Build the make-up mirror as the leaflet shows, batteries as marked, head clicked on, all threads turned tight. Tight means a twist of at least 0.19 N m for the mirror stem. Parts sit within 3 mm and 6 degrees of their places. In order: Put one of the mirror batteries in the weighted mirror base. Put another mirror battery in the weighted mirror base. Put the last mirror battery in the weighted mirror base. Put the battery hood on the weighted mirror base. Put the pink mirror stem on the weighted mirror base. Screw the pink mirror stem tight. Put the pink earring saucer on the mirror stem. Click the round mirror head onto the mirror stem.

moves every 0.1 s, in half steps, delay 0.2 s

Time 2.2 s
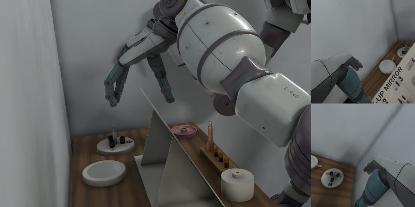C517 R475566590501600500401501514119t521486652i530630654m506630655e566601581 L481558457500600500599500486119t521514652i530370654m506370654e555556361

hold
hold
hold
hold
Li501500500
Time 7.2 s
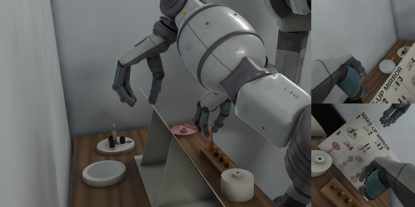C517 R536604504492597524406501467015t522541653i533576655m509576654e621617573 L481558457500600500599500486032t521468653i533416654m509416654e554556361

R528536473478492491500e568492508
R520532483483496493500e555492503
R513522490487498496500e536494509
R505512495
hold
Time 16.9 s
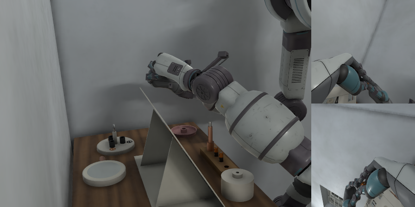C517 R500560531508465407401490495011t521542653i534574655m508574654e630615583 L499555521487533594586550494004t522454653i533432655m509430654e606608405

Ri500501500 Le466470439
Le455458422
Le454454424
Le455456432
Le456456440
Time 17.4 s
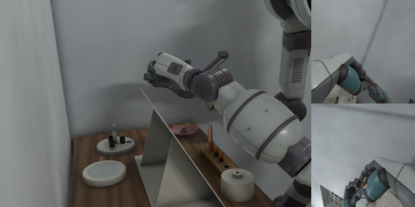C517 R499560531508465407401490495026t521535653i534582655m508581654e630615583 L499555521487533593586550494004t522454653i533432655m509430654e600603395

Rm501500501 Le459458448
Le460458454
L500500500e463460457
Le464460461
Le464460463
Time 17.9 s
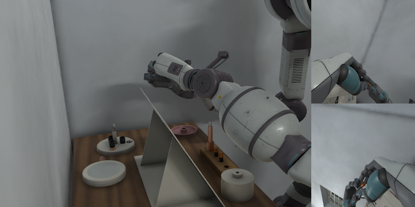C517 R500560531508465407401490495027t521535653i534582655m509581655e630615583 L499555521487533593586550494004t522454653i533432655m509430654e589592380

Le464460465
Le465460469
Le465460471
Le465460473
Le465458473
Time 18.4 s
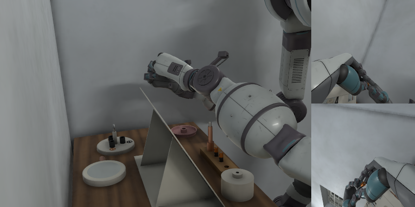C517 R500560531508464407401490495027t521535653i534582655m509581655e630615583 L499555521487533593586550494004t522454653i533432655m509430654e580582371

Le464458475
Le473470484
hold
hold
Lt499494499
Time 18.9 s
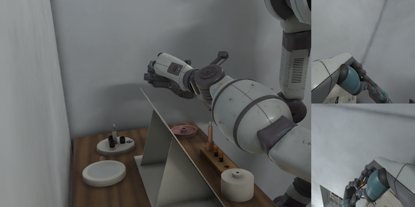C517 R499560531508464407401490495027t521535653i534582655m509581655e630615583 L499555521487533593586550494004t522454653i533432655m509430654e572572365

hold
R499502504
R497510523
R498520539504500499500
R513536530522500497500
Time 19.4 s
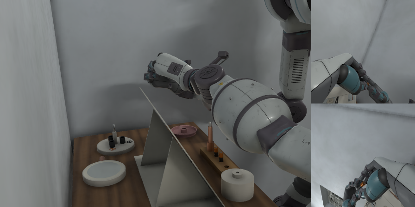C517 R499560532508465407401490495027t521535653i534582655m509581655e630615583 L499555521487533593586550494004t521455653i533432654m509430654e572572365

R531550505543502493500 L500498502
R551566474557504491500 L500492510490506504500
R564572454561504488500 L497488517481510507500
R557564453553502490500e545458578 L490492524475512508500t500492497
R544552459545500493500e524470551 L486500528471510509500t501491497i500504499m499505498e409434502
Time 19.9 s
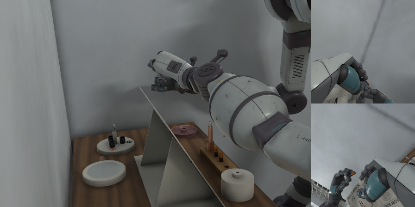C517 R507574533506495400400498494026t521535653i534582655m509581655e637609599 L499554522489537592585551490004t521455653i533432654m509430654e569570364

R537546462540500494500 L487500532469510509500t501490497m499506498e413444514
R538544462540500494500 L486502539467512507500i499505498e413450524
R542544459541498493500 L483508545463514508500t500490497m500507497e407452537
R542544459542498495500 L479512550461516508500e404456547
R543550455548498496500 L472522553457520507500e400460562
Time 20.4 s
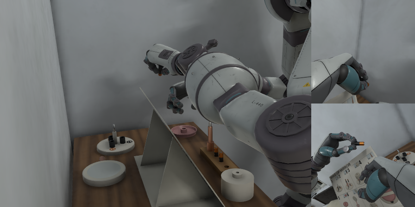C517 R519589522506534406400507496026t521535653i534582655m509581655e645602612 L496555531494560580579552468002t521454653i534433654m509430655e546555366

R548556448556496497500 L464532564448526506500e392464584
R552554445564496498500 L455542572444534507500e389466605
R550552448567496500500 L447554573446540506500e392452610
R545546452567496504500 L443564564452542505500
R538536460568496506500 L444564553458542505500
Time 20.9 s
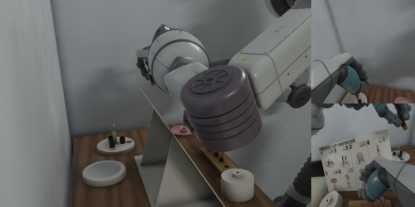C517 R532605510510574434401512498026t521535653i534582655m509581655e643605606 L487565546504588547564534431002t521454653i534433654m509430655e519545386

R533528466566496508500 L448566543466542503500
R527518476562498510500 L452562532474540504500
R518510485553498512500 L453560524481538505500
R509502494538498510500 L454562519483538507500
R504498499523498506500 L452568516487540506500
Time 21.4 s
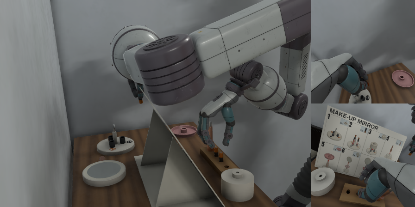C517 R541614503505599485400505501026t521535653i534582655m509581655e633613589 L473582557511598514532509406002t521454653i534433654m509430655e499532411

R500498502511500502500 L449574510489544508500
L448580504494546511500
L451578500498544512500
L461570494500538512500
L472552492502526510500e502520528
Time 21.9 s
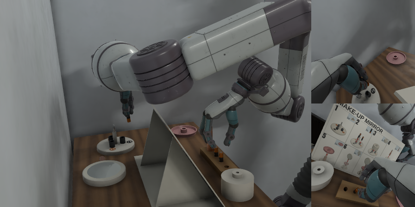C517 R542614503500600500400500501026t521535653i534582655m509581655e629615584 L459602559506600500493501400002t521454653i534433654m509430655e495537429

L483536495501516506500
Lt500492497i499503499
L500504500500502502500t500493498i500502500m499505498
hold
hold
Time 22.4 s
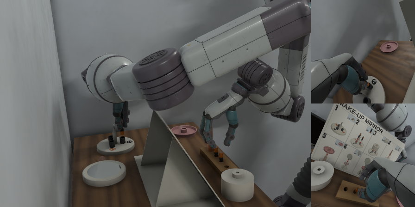C517 R542614503501600499400501501026t521535653i534582655m509581655e629615584 L454612558501600500475500403002t521454653i534433654m509430655e496542436

Li499502499
hold
hold
Le494488499
L500500500e486466500
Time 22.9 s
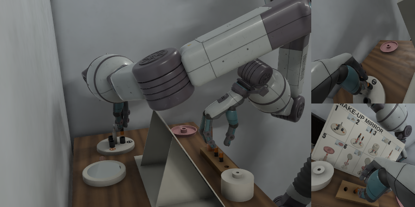C517 R542614503501600499400501501026t521535653i534582655m509581655e629615584 L454612558500600500475500403002t521454653i534432655m508430655e496542435

Le482448501
Le480440503
Le481442505
Le483444509
Le483442511
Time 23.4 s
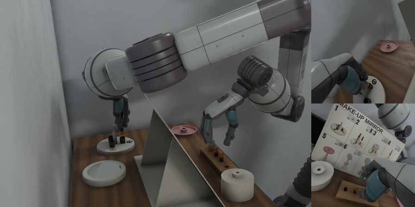C517 R542614503501600499400501501026t521535653i534582655m509581655e629615584 L454612558500600500475500403002t521454653i534432655m508430655e493533436

L500500500e486444514
Le491466509
hold
L500500498
hold
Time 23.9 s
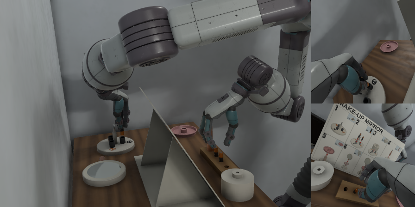C517 R542614503501600499400501501026t521535653i534582655m509581655e629615584 L454612558500600500475500403002t521454653i534432655m508430655e489519438

hold
Rt501499500i500501500m500501500 L500502500504500497500
Rt501495500i500504500m500505500 L498504500508500497500
Rt500492500i500508500m500508500 L498508498
Rt500492500m500508500 L498512498
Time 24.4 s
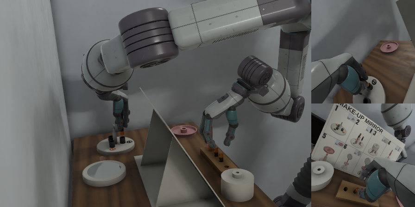C517 R542614503501600499400501501027t521534653i534582655m509582655e629615584 L454612558501600502475502403002t521454653i534432655m508430655e489520438

L500524500502500500500
L502534502
L502534500
L500528500
L500518500e501504506
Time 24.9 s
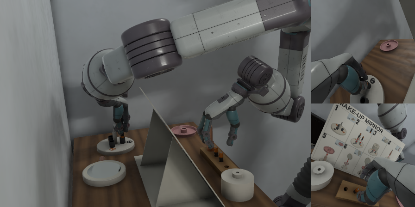C517 R542614503501600499400501501044t521526653i534590655m509591655e629615584 L454618558502600504475505403002t521454653i534432655m508430655e490526437

hold
hold
hold
L500504498
L500506498
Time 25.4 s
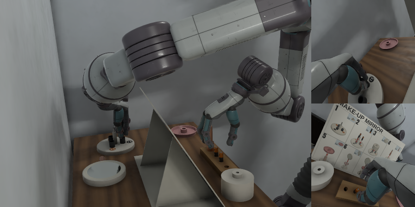C517 R542614503501600499400501501044t521526653i534590655m509591655e629615584 L453621558502600504476505403002t521454653i534432654m508430655e491528438

hold
L500506500t499492498i499504499m500506498
Lt500491497m500506497
Lt500490497m500507497
L500500500
Li499504498
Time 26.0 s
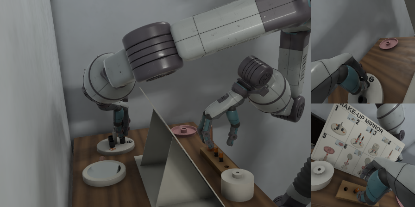C517 R542614503501600499400501501044t521526653i534590655m509591655e629615584 L453621558502600505476505403002t521453653i534433655m509430654e491528438

hold
hold
L500500500
hold
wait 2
Lt500491497m500506497
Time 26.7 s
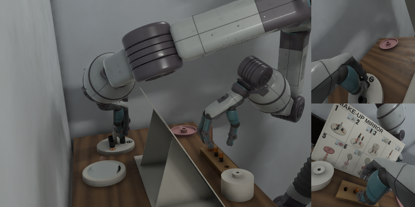C517 R542614503501600499400501501044t521526653i534590655m509591655e629615584 L453621558502600504476505403002t521453653i534433654m509430654e491528438

L500502500t500496499i500502500m500503499
L500504498500502500500t500501500i500499500m499500500
Lm500499500
L500504500498502500500t500501500
L500504500t500501500i500499500m500499500
Lt500502500i500498500m500498500
Lt500505500i500493500m500494500
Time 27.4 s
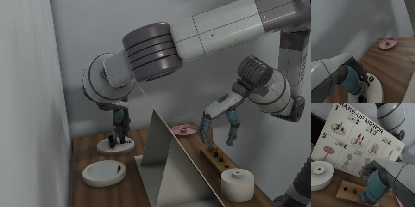C517 R542614503501600499400501501044t521526653i534590655m509591655e629615584 L453621558502600504474504403005t521455653i534432654m509429654e491528439

Lt500506500i500491500m501493500
Rt500502500i500499500m500498500 L500498500t501500500i500496500m501498500
R504504499t500505500i500496500m500495500 L500482500502500500500t500502500i500497500m500499500
R508508501502498500500t500509500i500492500m500492500 L500458498502498502500t500504500i500496500m500497500
R510510500t500510500i500490500m500490500 L508438472500500502500t500509500i500492500m500492500e495456456
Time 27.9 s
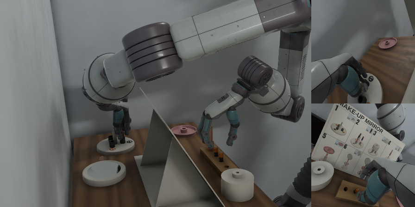C517 R542614503501600499400501501044t521526653i534590655m509590655e629615584 L453621557502600504474504403017t521460653i534424654m509423655e491528439

R510512500500498500500t500505500i500495500m500494499 L523430440500506502500t500511500i500490500m500490500e501446427
Rt500503500i500495500m500495499 L532436410500510502500t500511500i500490500m500490500e511452403
Rt500503500 L535446389500510502500e521458389
Rt500499500i500499500m499500500 L531458378498508500500e531466388
Rt500504499i499498499m499498500 L523464375498506498500e537470391
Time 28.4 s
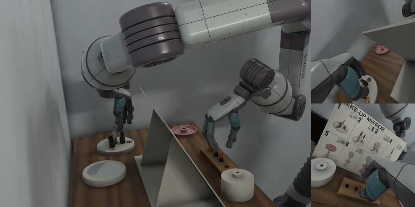C517 R544616504501600500400501499023t521536653i534579655m509579654e631614586 L458605544499600505470504405040t521472653i534412654m509411655e491517424

R500500500t500501500i500499500m500499500 L514468380496504499500e539474401
Rt500503500i500498500m500499500 L504478386495500497500e539480413
Rt500506499i500497499m500498499 L498484407495498497500
Rt500499500i500501500m500501500 L491488433495496497500
Rt500499500m500500501 L494498460495498497500
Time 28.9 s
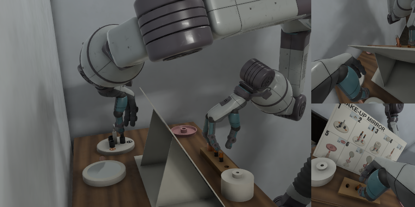C517 R544616503501600500400501499018t522539653i534577654m509577654e631614586 L462597516498600503467502406044t521474653i534410654m509410655e501510397

Ri500502501 L496500485
hold
hold
R500512500
R500524500
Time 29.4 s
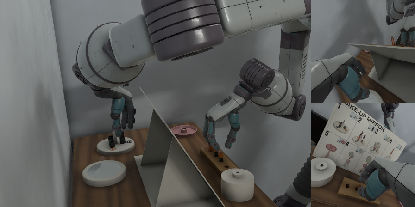C517 R544616503501600500400501499018t522539653i534577655m509577655e631614586 L461596506500600501469501405044t521474653i534410654m509410655e504509390

R500530500
R500530502
R500528502
R500520500
R500510498
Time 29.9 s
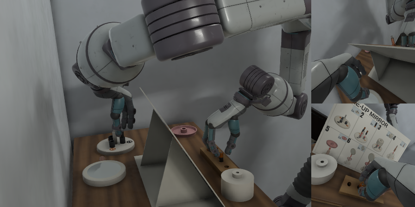C517 R544623504501600500400501499018t522539653i534577655m509577655e634613588 L461596506500600501469500405044t521474653i534410654m509410655e504508391

hold
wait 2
Rt500502501i500496500m500496500
Rt500504501i500495500m500494500
Ri500494500m500494500
Rt500506500i500494500m500494500
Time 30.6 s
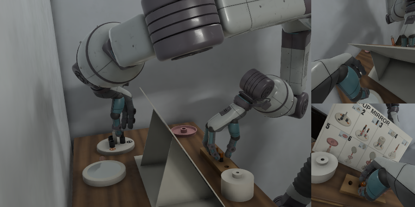C517 R544625503501600500400501499017t522539653i534576655m509576655e635613589 L461596506500600500469500405044t521474653i534410654m509410655e504508391

Rt500506500i500494500m500494500
Rt500501499m500494499
Rt500505498i499498499m500498498
Rt501510496i499496498m500497497
Rt501515495i499496497m500496497
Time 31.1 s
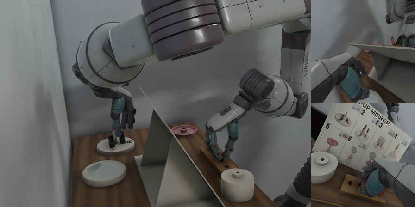C517 R544625503501600500400501499005t522544654i534569655m509568656e635613589 L461596506500600501469500405044t521474653i534410654m509410655e504508391

Rt501513496i499495498
Ri498494498
Rt500511497m499494498
hold
hold
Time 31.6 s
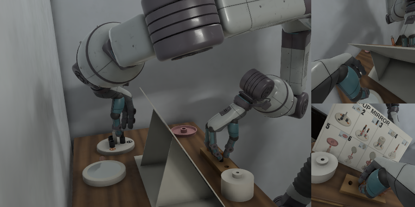C517 R544625503501600500400501499003t522546653i534570655m509569654e635613589 L461596506500600501469500405044t521474653i534410654m509410655e504508391

hold
R500478502e488502498
R498456502e478506489
R491440507507502507500e468510477
R482432515518506513500e457512468
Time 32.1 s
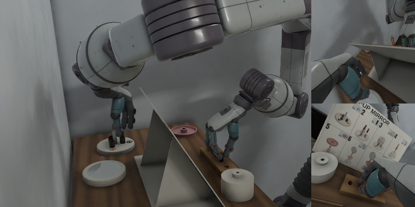C517 R544623504501600500400501499003t522546653i533569655m509568655e634613589 L461596506500600500469500405044t521474653i534410654m509410655e504508391

R466418526530510524500t501510497i499492497m500499499e464514441
R451406534539514530500e486516411
R444406541542516534500e470514424
R438408544542516534500t501510497m500499499e432506464
R431414549541514532500e406500495
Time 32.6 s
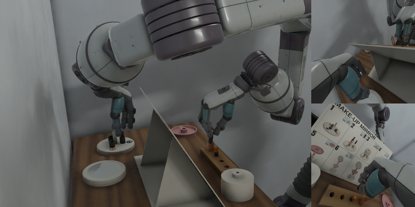C517 R536603510486597519401485504000t521549652i535570655m508564652e627616577 L461596506500600500469500405044t521474653i534410654m509410655e504508391

R425416552539512528500e400492510
R421424553535512527500e406488519
R419428553532510523500e409482528
R416436556527508520500e416480535
R408442559523506517500t501507498i498493498m500499500e423476540
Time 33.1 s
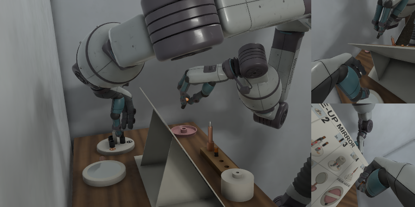C517 R517580524466578552410456506000t521549652i535571655m508564652e605616574 L461596506500600500469500405044t521474653i534410654m509410655e504508391

R402454562516504512500t501506498e444480531
R397464565509502507500t501507498e467488511
R395482563500498500500t502508497i497492497
R392498562493492493500t502509497
R390518562481488483500i498491497m500498499e460480531
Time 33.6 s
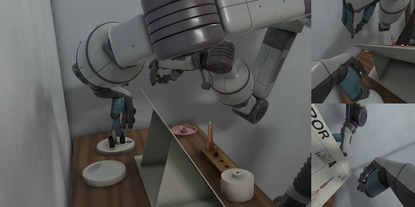C517 R492566541461563567416445502000t521549652i535571655m508564652e588611580 L461596506500600500469500405044t521474653i534410654m509410655e504508391

R392538561472484476500i498491497e462480526
R399558554463482469500e469484521
R408576547456480464500
R417590539452478463500e475482524
R428602534449478461500e479482532
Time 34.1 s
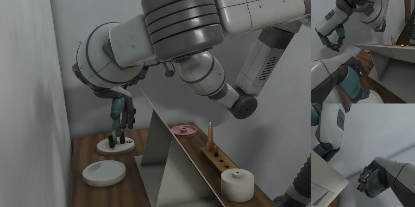C517 R464573556468580551408462502000t521549652i535571655m508564652e577606586 L461596506500600500469500405044t521474653i534410654m509410655e504509390

R440610528452478463500
R451612522457480468500
R468602513468486477500
R483582507477492485500
R492556501487496492500
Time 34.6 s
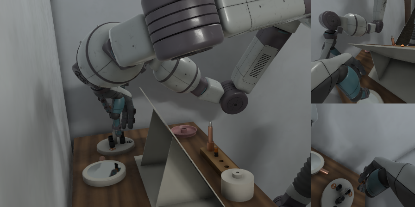C517 R448597562491599514400492495000t521549652i535571655m508564652e571602590 L461596506500600500469500405044t521474653i534410654m509410655e504508390

R498536498
R500516498
Rt501506499i498493498m500500501
hold
Rt501506498
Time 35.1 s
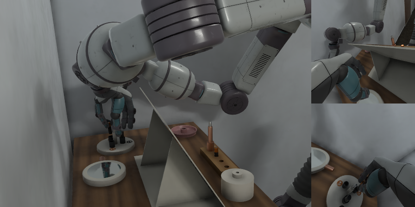C517 R445614563501600500401501490000t521549652i535571655m508564652e571602589 L461596506500600501469500405044t521474653i534410654m509410655e504508390

hold
hold
hold
R505502505488500504500
R507504509479500507500
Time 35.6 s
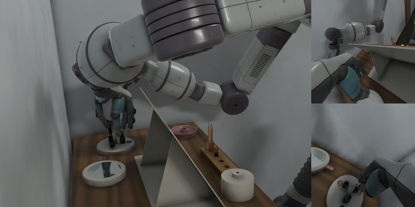C517 R445614563501600500400501490000t521549653i535571656m508564653e572602589 L461596506500600501469500405044t521474653i534410654m509410655e504508391

R507508507485500506500
R502510502
R500524498
R500534498
R500534500
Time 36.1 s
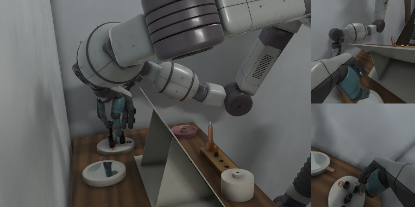C517 R446615564497599490401496490000t521549653i535571656m508563653e576604589 L461595506500600500469500405044t521474653i534410654m509410655e504508391

R500526500
R502514500
R502506500
hold
hold
